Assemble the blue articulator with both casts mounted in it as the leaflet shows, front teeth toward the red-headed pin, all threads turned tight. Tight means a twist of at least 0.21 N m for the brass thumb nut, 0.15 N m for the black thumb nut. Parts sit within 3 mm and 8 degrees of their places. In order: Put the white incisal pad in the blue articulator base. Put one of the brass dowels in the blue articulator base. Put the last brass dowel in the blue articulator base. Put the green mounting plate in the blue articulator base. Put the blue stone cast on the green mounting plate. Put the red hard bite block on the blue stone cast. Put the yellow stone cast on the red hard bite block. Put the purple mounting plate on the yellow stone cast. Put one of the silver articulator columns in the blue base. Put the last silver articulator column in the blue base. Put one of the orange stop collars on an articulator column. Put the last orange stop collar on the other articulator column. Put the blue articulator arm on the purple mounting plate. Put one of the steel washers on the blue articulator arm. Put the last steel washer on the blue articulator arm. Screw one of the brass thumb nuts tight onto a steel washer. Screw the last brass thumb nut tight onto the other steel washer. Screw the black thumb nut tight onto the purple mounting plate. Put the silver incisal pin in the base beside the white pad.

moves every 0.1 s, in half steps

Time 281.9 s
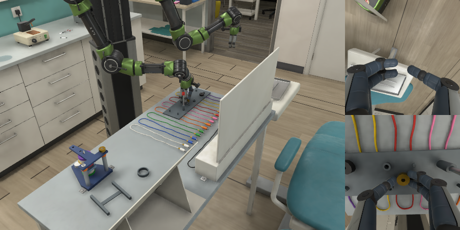C533 R518717625501600500448500414022t500480646i512519647m488519646e423650611 L595678726500600499532501595017t500518630i512483631m488484630e512651683

Rt500502500i500499500m500499500
Rt500506497i500495498m500496498
R497496500t500511495i500492496m500493497
R497478500t500512495i500491496m500492497
R497454500i500490497m500491498
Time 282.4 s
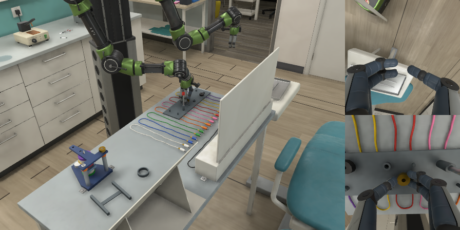C533 R518716625500600500448500414019t500482644i512518646m488518646e423651611 L595678725500600499532501595017t500518630i512483631m488484630e512651683

R496424498
R492404494500502500500
R483392478500506500500m500491497
R472392461498508501500
